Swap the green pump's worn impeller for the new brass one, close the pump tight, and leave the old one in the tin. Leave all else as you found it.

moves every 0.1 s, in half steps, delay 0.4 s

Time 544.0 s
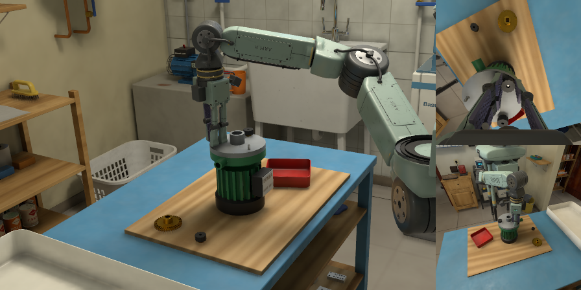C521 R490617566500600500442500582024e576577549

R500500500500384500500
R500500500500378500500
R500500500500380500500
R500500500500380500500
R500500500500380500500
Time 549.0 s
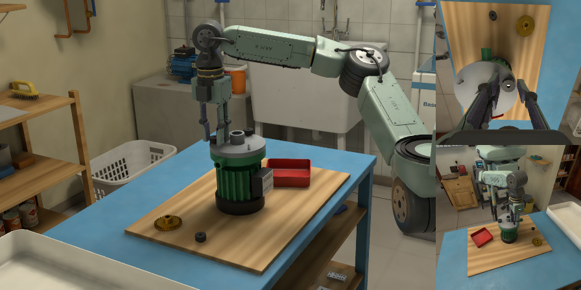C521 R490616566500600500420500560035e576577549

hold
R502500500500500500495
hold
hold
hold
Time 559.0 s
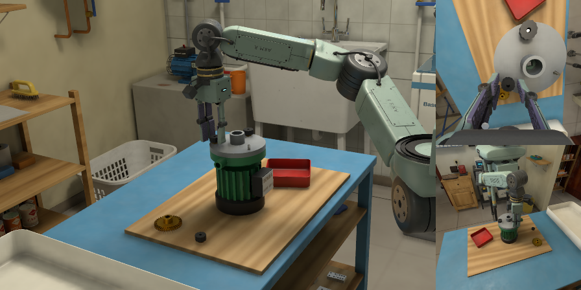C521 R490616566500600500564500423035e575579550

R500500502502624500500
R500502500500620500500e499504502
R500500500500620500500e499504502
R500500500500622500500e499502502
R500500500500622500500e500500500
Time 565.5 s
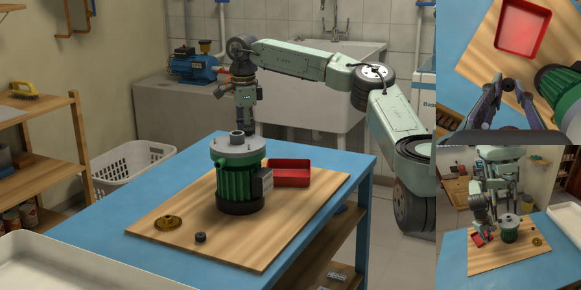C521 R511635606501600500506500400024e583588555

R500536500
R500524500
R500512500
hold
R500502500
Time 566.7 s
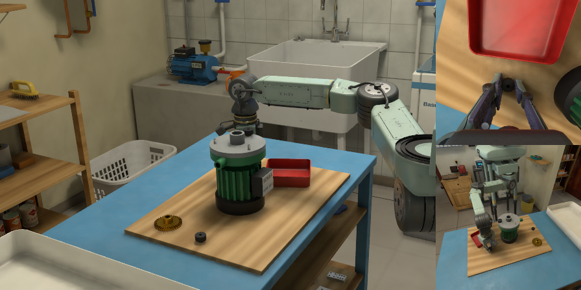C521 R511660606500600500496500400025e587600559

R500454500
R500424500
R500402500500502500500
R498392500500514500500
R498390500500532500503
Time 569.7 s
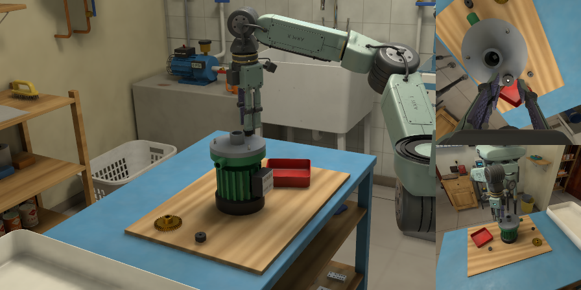C521 R511611578500600500454500589035e593577550

hold
hold
hold
R500500500500492500500
R500500500500450500500
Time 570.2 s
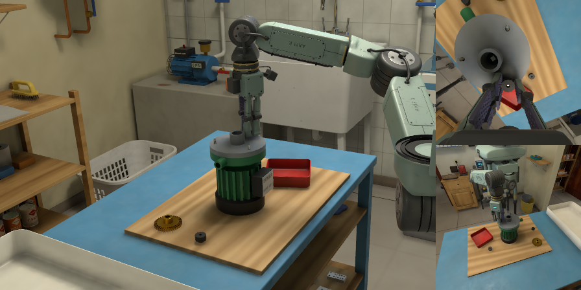C521 R511617578500600500454500589024e594579551

R500500500500404500500
R500500500500382500500
R500500500500378500500
R500500500500380500500
R500500500500378500500
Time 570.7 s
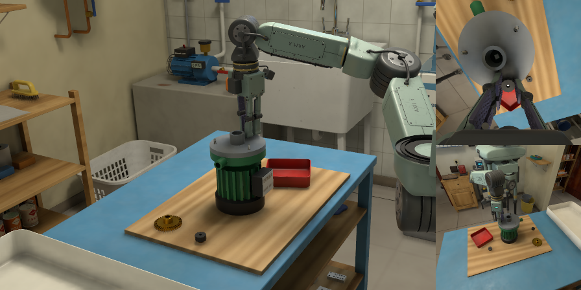C521 R511617578500600500434500575023e594580552

R500500500500378500500e499504502
R500500502500380500500
R500500502500378500500e500500500
R500500502500380500500e501496498
R500500502500378500500
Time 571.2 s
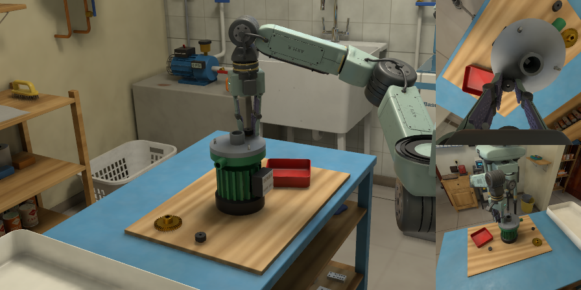C521 R511617578500600500403500474023e593586554

R500500502500378500500e500500500
R500500502500380500500e501494498
R500500502500378500500
R499500502500378500500e501494498
R499500502500380500500
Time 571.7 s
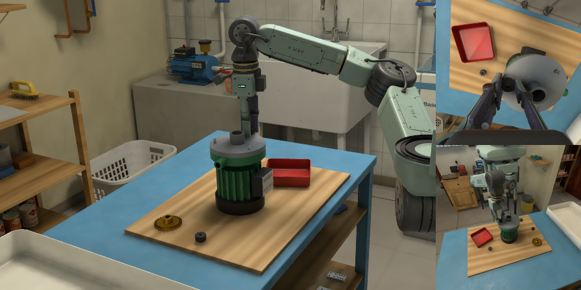C521 R511617578500600500481500402023e593587555

R499500502500380500500e498504500
R499500502500376500500e501496498
R498500500500380500500
R498500500500378500500e499506502
R498500500500376500500e500494498
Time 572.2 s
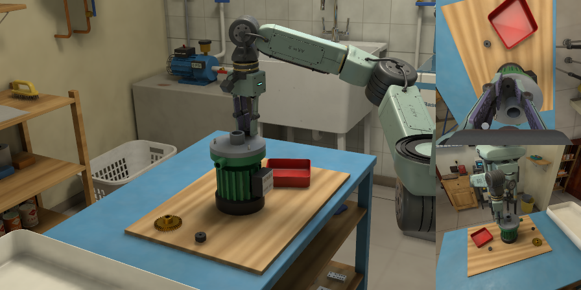C521 R511617578500600500580500440023e593586554

R498500500500386500512
R498500500500428500500
R498500500500474500500
hold
R502500500500508500500
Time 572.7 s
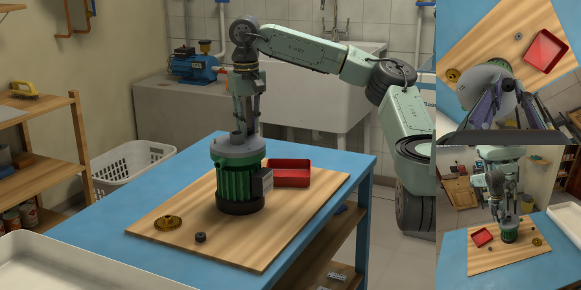C521 R511616578500600500589500546023e593586554

R502500500500550500500
R500500500500596500500
R500500500500618500500
R500500500500622500500e507468486
R500500500500622500500
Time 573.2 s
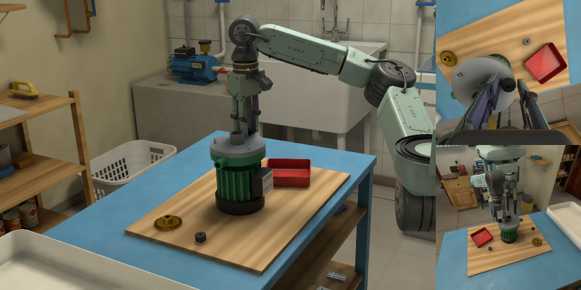C521 R511616578500600500578500562035e592587555

R500498500500620500500
R500500500500620500500
R500500500500620500500e502490493
R502500500500620500500
R500500500500618502500e502504501
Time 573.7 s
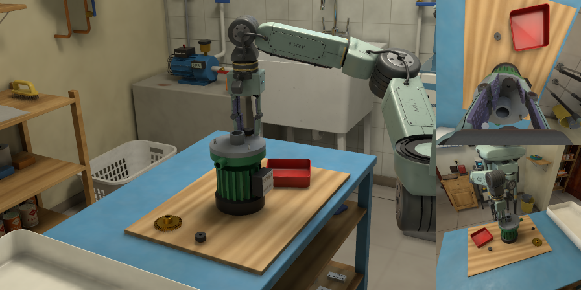C521 R511617578500600500590500456035e594580552

R500498500500620502500
R500502500500620500500e499504502
R500500500500620500500e499502502
R498500500500620500500e499506504
R500498500500622500500e498500500
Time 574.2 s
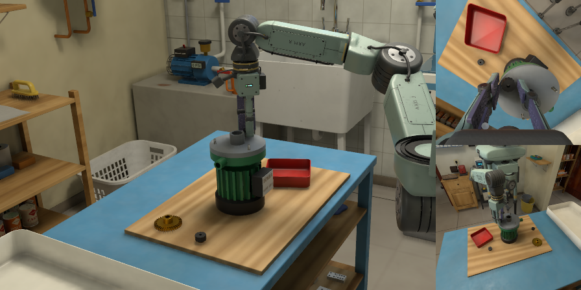C521 R511616578500600500511500401035e594577550

R500500500500622500500e498502500
R500500500500620500500e500500500
R500500500500620500500e500496498
R500500500500622500500e500500500
R500500500500622500500e500500500
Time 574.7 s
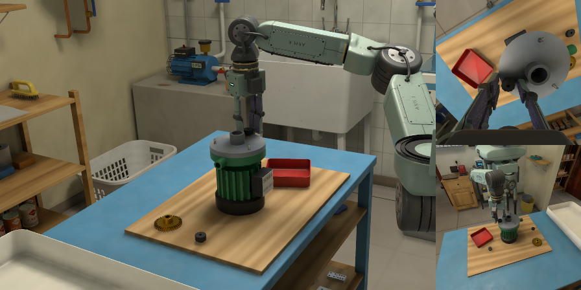C521 R511616578500600500410500456035e594577550

R500500500500622500500e500504502
R500500500500614500485
R500500500500572500500
R500500500500526500500
hold
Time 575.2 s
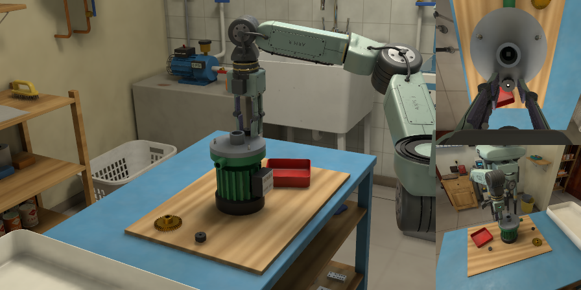C521 R511616578500600500415500552035e594577550

R500500500500500500500
hold
R500500500500500500495
hold
hold
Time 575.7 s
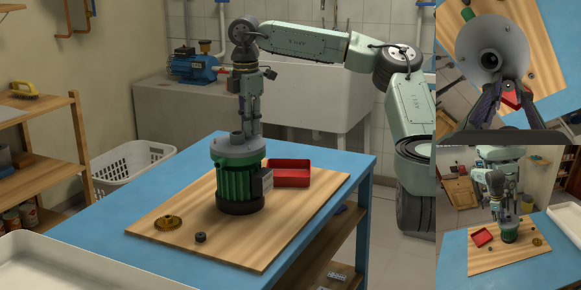C521 R511616578500600500454500589024e594576550

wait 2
R500500500500450500500
R500500500500400500500
R500500500500380500500
R500500500500382500500
R500500500500380500500
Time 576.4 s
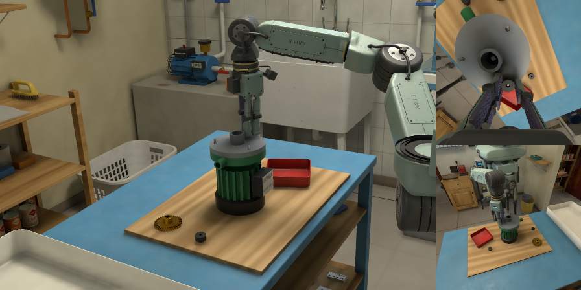C521 R511616578500600500451500587024e594576550

R500500500500376500500
R500500500500378500500e491532515
R500500502500378500500e496516507
R500500502500378500500e498500500
R500500502500378500500
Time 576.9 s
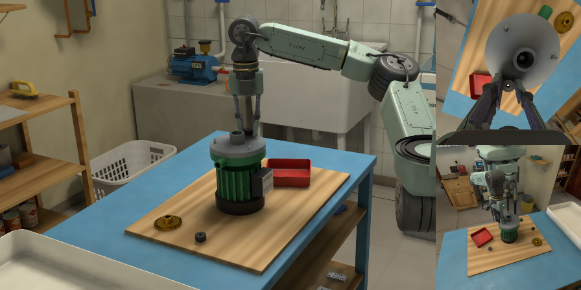C521 R511616578500600500400500497024e594583553

R500500502500376500500e501494498
R500500502500378500500
R500500502500380500500e499506502
R499500502500380500500e501496498
R499500502500380500500
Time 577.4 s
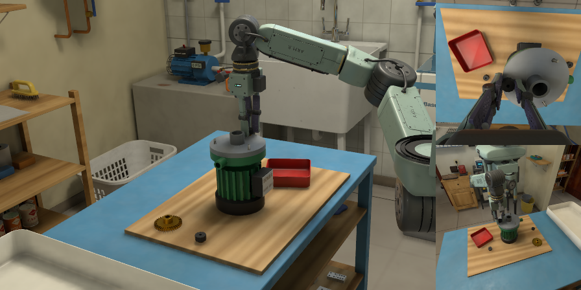C521 R511616578500600500460500408024e593587555

R499500502500380500500e500502500
R498500500500380500500e503490495
R498500500500378500500
R498500500500378500500e502500500
R498500500500378500500e501494498
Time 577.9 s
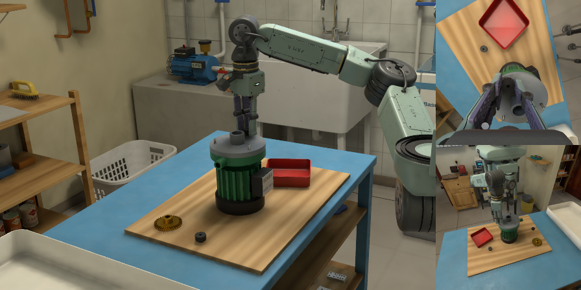C521 R511616578500600500557500418024e592586555

R498500500500378500500
R498500500500390500511e497508503
R498500500500428500500
R500500500500472500500
hold
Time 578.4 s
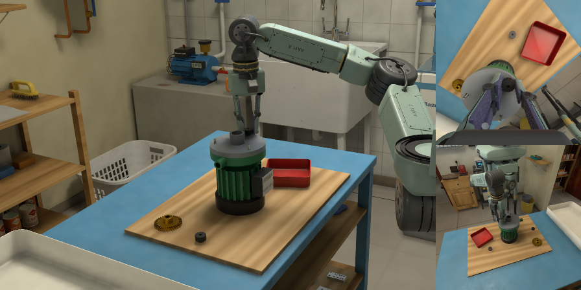C521 R511616578500600500597500525024e593586554

R500500500500508500500
R500500500500550500500
R500500500500596500500e506476490
R500500500500618500500
R500500500500622500500
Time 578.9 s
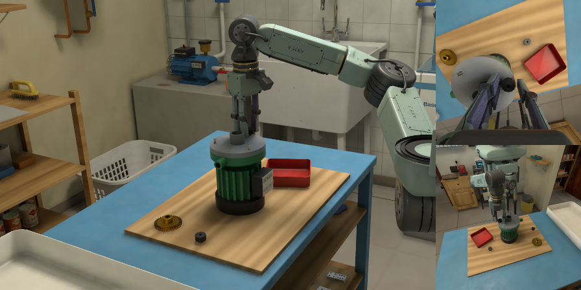C521 R511616578500600500577500563035e592587555

R500500500500622500500
R500498500500620500500
R500498500500622502500
R500500500500620502500e505488495
R502500500500622500500e501496498
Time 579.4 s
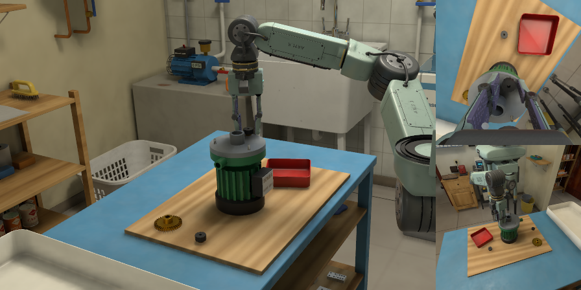C521 R511616578500600500598500478035e593582552

R500500500500622500500e499504502
R500500500500622500500
R500500500500622500500e500504502
R500500500500622500500
R498502500500622500500e500506502
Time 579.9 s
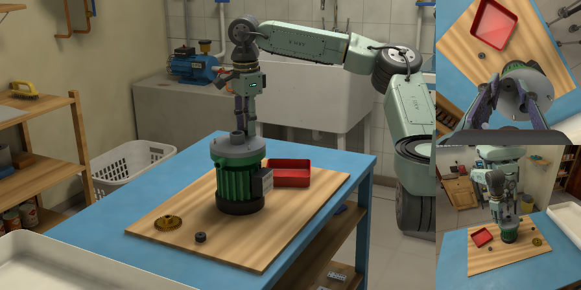C521 R511616578500600500523500403035e594577550

R500498500500620500500
R500500500500624500500e500504502
R500500500500622500500e502504501
R500502500500620500500e500506502
R500500500500618500500e500500500
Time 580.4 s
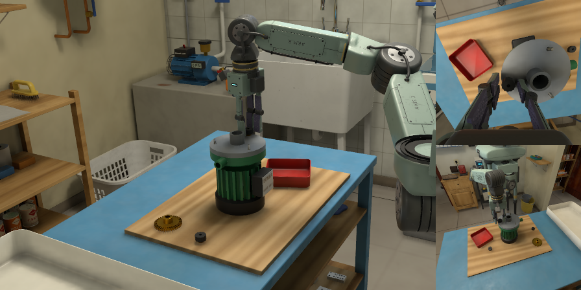C521 R511616578500600500422500437035e594577550

R500498500500620500500e500502502
R500500500500620500500e500500500
R500500500500612500485
R500500500500570500500
R500498500500526500500
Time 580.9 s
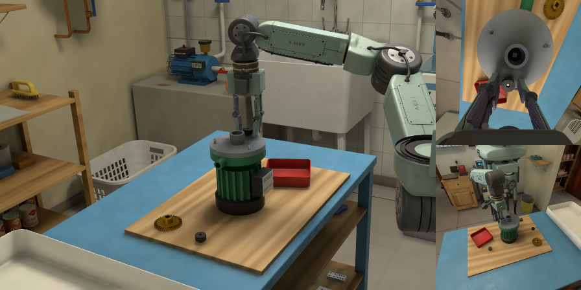C521 R511616578500600500410500543035e594577550

hold
hold
hold
hold
hold
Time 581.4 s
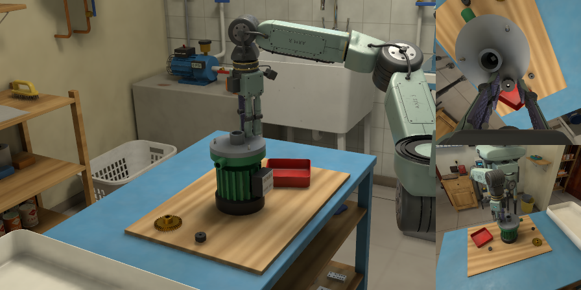C521 R511616578500600500455500589033e594575549

R500500500500490500495
R500500500500450500500
R500500500500406500500
R500500500500382500500
R500500500500380500500
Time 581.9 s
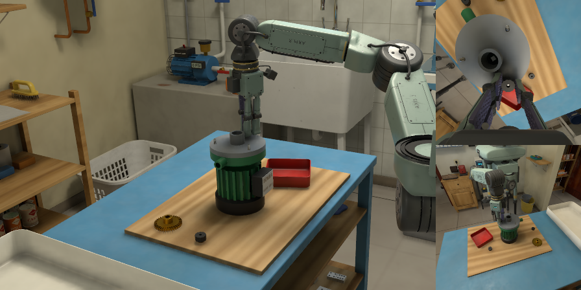C521 R511616578500600500454500589024e594575549

R500500500500378500500
R500500500500380500500
R500500500500380500500
R500500500500378500500
R500500502500380500500e499506502
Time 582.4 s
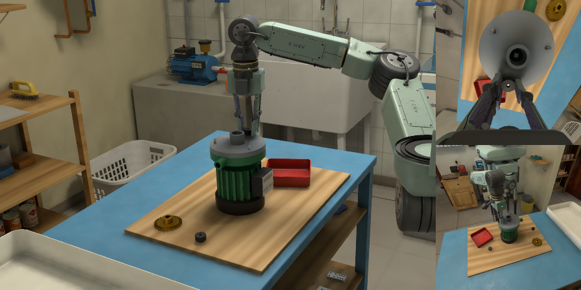C521 R511616578500600500402500517024e594581552

R500500502500378500500
R500500502500380500500e501494498
R500500500500378500500e501494498
R500500500500378500500
R499500502500380500500e500498500
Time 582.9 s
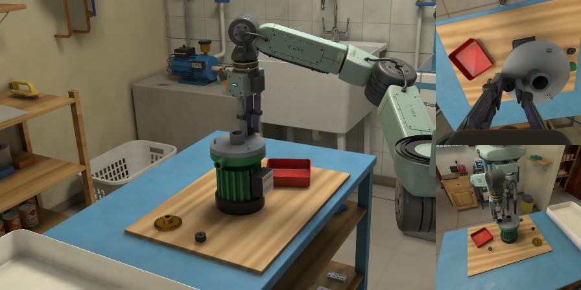C521 R511616578500600500441500419024e593586554

R499500502500380500500
R500500502500378500500e499506502
R498500500500378500500e501496498
R498500500500378500500
R498500500500378500500e500496498
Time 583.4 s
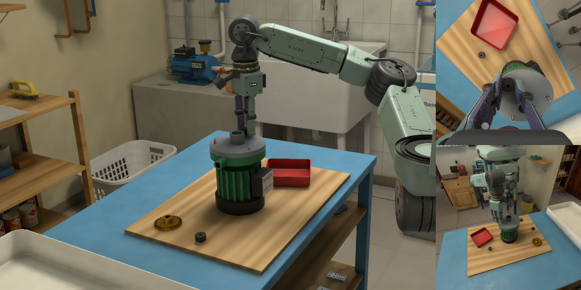C521 R511616578500600500546500411024e593586554

R498500500500378500500e501490496
R500500500500380500500
R500500500500388500511
R500500500500428500500
R500500500500474500500
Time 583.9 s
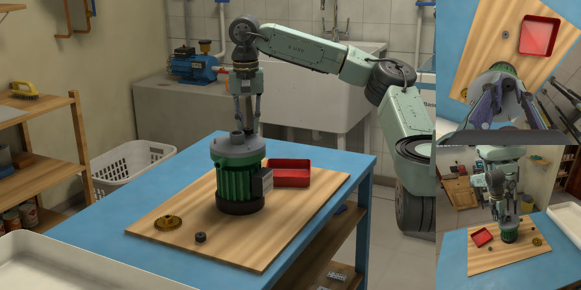C521 R511616578500600500600500504024e593586554

hold
hold
hold
hold
hold
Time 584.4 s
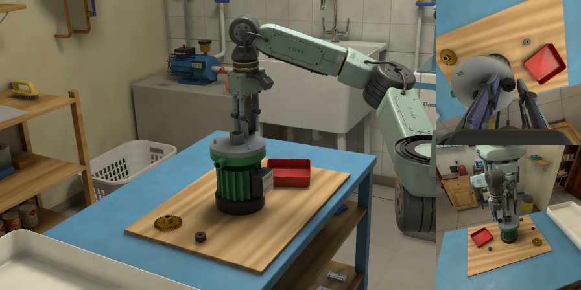C521 R511616578500600500577500564035e592588555

R500500500500550500500
R500500500500600500500
R500498500500622500500
R500500500500622500500e505470488
R500500500500620500500
R500500500500618500500
R500500500500622500500
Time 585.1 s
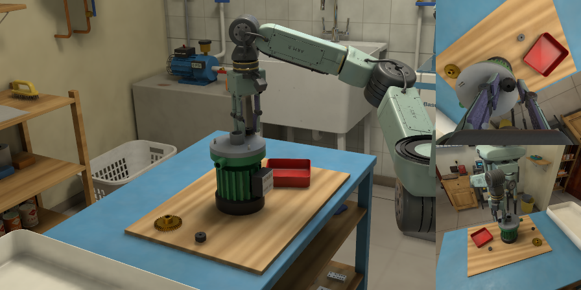C521 R511616578500600500594500533035e593586554

R500500500500620500500
R500498500500620500500e503490495
R500500500500622502500
R500500500500620502500e502504501
R500498500500622500500
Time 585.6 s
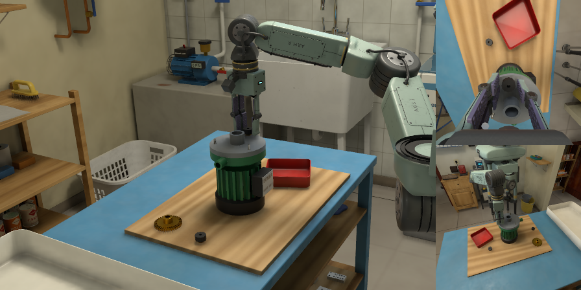C521 R511616578500600500570500429035e594579551

R498500500500618500500e498504500
R500500500500622500500e500500500
R500502500500620500500e501506504
R500500500500620500500e500498500
R500500500500622500500e500498498
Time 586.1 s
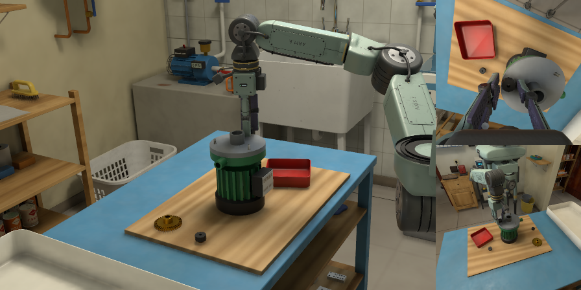C521 R511616578500600500468500405035e594577550

R502500500500622500500e500500500
R500500500500622500500e500502502
R500500500500620500500e499502502
R500500500500620500500
R500500500500610500485e498502500
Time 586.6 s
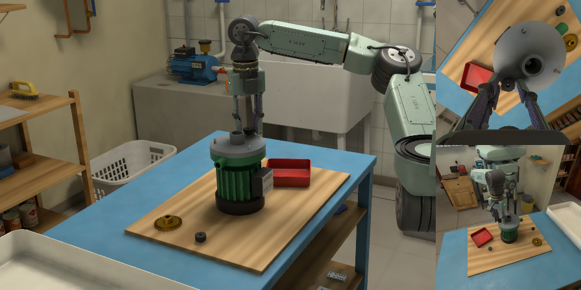C521 R511616578500600500401500488035e594577550

R500498500500572500500
R500502500500526500500
R500500500
hold
hold
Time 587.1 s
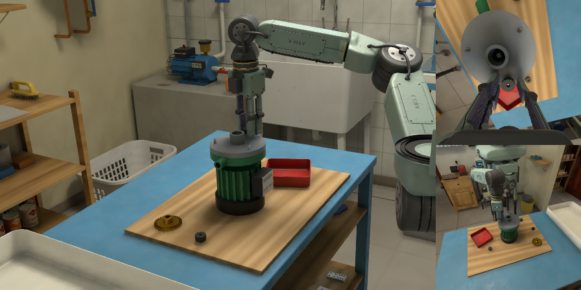C521 R511616578500600500445500583035e594577550

R500500500500492500495
R500500500500452500500
R500500500500408500500
R500500500500388500500
R500500500500382500500
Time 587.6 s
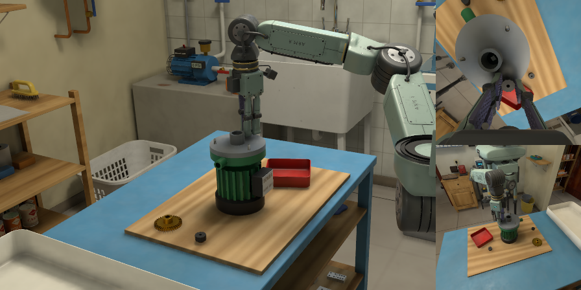C521 R511616578500600500455500589024e594577550

R500500500500384500500e493532514
R500500500500384500500
R500498500498384500500e495512505
R500498500500384500500e500498500
R500498500500384500500
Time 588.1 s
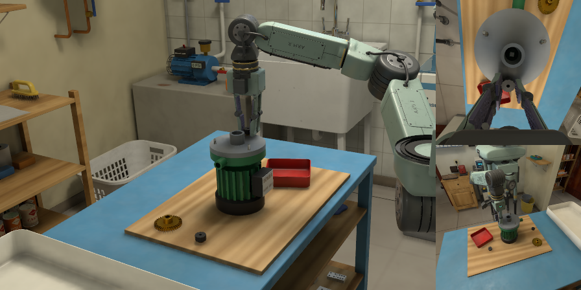C521 R511616578500600500405500532024e593582553

R500498500500386500500e500500500
R500498500500382500500e501494498
R500498502500382500500
R500498502500384500500e500496498
R500498502500384500500e501494498
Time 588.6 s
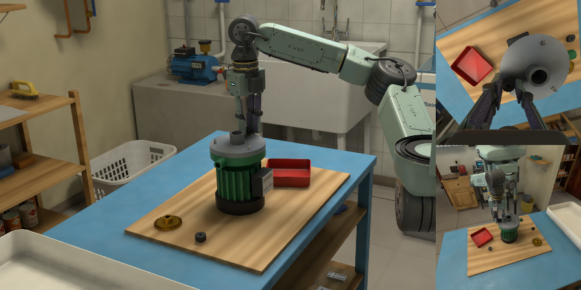C521 R511616578500600500426500432024e592586554

R500498500500382500500
R500498500500384500500e502498500
R500498500498382500500e501494498
R500498502498382500500
R500498502500382500500e500496498
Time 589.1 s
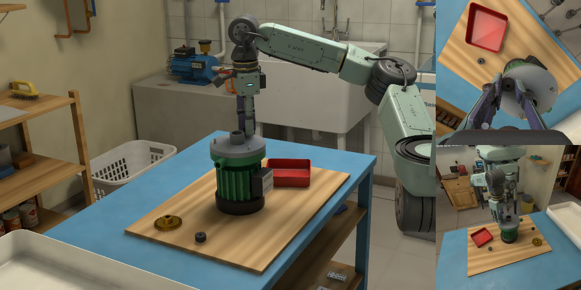C521 R511616578500600500525500403024e593585554

R500498500500382500500
R500498500500382500500e498502500
R498498500500384500500e501490496
R500498500500382500500
R500498500500390500500
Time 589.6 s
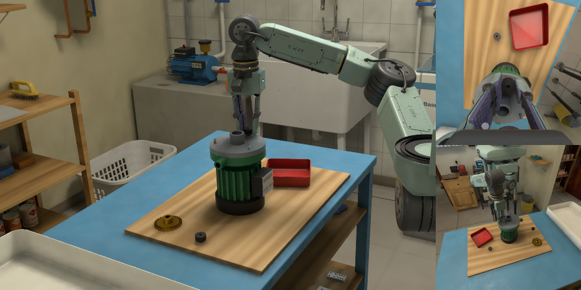C521 R511616578500600500594500465024e593586554

R500496500500430500500
R500492500500474500500
R500492500500496500500
hold
hold
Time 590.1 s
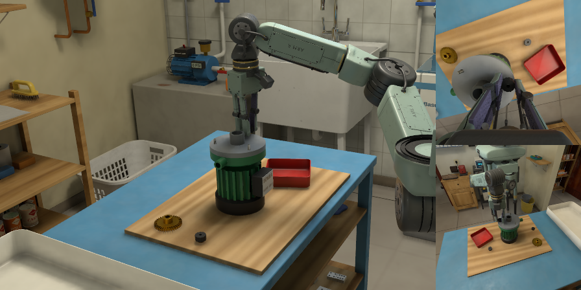C521 R511615578500600500569500572024e592587555

R502478500500502500500
R510460498500504500500
R541460492500514500500
R575478487500526500500
R605490484500536500500
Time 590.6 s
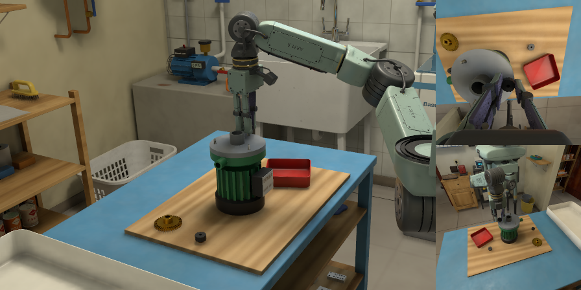C521 R511614578500600500560500580024e591587555

R618502478498542500500e617498472
R616530479498550499500e621506465
R603558482498556499500e614496452
R571594488498558499500e591504460
R535618493498554500500e559524479
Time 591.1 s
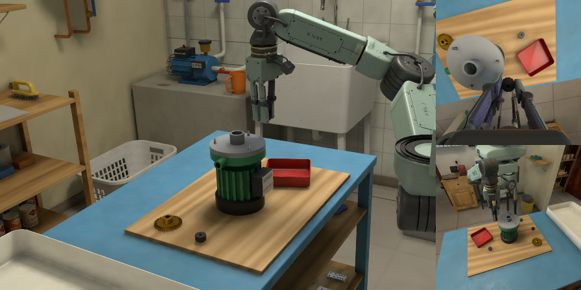C521 R526607576500600501573500569024e604583552

R510628498500546500500e532538498
R504630499500544500500e520544505
R501614498500540500500e514538507
R500600500500534500500
R500576500500526502500
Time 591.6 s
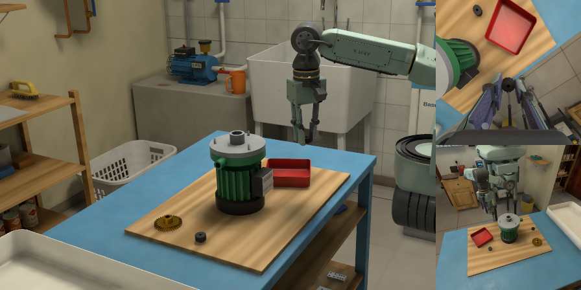C521 R547622572500600500595500531024e630585543

R500552500500516502500
R500532500
R500520500500502500500
R500510500
R500504500
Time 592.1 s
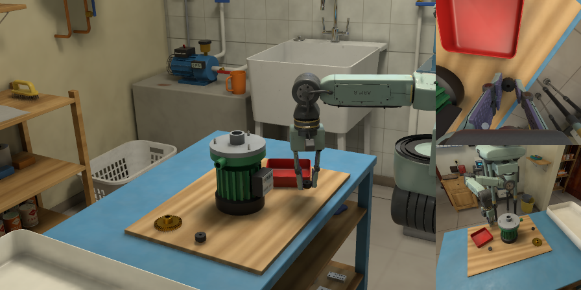C521 R548654571500600500600500493024e634595545

hold
hold
R500500500500500500511
hold
hold
hold
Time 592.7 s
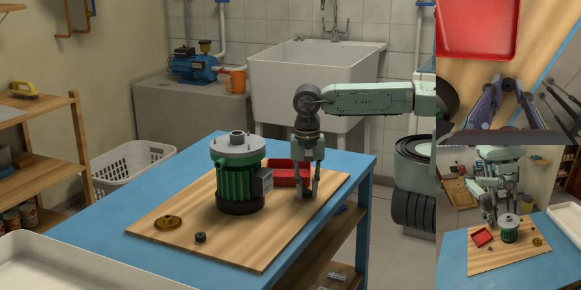C521 R548660571500600500599500489024e634598545

hold
hold
R500488500
R500466500
R500436500
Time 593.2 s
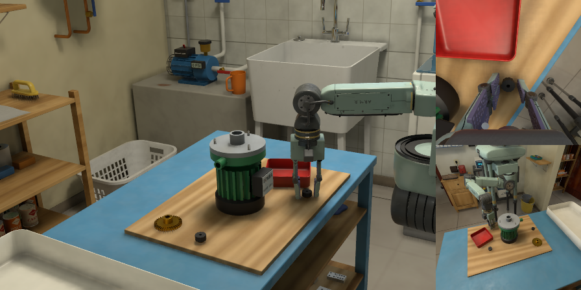C521 R548660571500600500599500489035e634598545

R500408500
R500388500500502500500
R500372500500506500500
R494372500500512498516e476454494
R485372500500520498500e461470508
